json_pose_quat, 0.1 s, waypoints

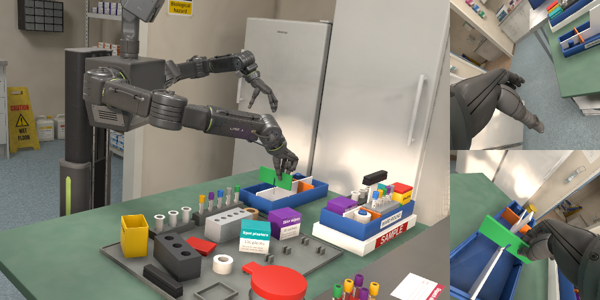R 637 -65 98, 4 7 -100, 47 88 8, 0, tips 13 34 105, 21 45 106, 5 46 105, -9 36 47, -18 35 42. L 456 359 229, 0 0 -100, -100 0 0, 81, tips 13 10 103, 18 -89 104, 3 -90 105, -11 -90 102, -24 -88 86. Base. Camera 856 -1456 552, -27 92 -27, 95 31 9
{"right": {"position": [0.637, -0.065, 0.098], "rotation": [0.010, 0.240, 0.970, 0.039], "gripper": 0.000, "thumb": [0.013, 0.034, 0.105], "index": [0.021, 0.045, 0.106], "middle": [0.005, 0.046, 0.105], "ring": [-0.009, 0.036, 0.047], "little": [-0.018, 0.035, 0.042]}, "left": {"position": [0.456, 0.359, 0.229], "rotation": [0.001, 0.707, -0.707, 0.000], "gripper": 0.081, "thumb": [0.013, 0.010, 0.103], "index": [0.018, -0.089, 0.104], "middle": [0.003, -0.090, 0.105], "ring": [-0.011, -0.090, 0.102], "little": [-0.024, -0.088, 0.086]}, "base": [0.000, 0.000, 0.000]}

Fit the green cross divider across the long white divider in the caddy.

{"right": {"position": [0.637, -0.063, 0.088], "rotation": [0.000, 0.249, 0.967, 0.045], "thumb": [0.019, 0.071, 0.081], "index": [0.014, 0.023, 0.093], "middle": [0.004, 0.028, 0.094]}}
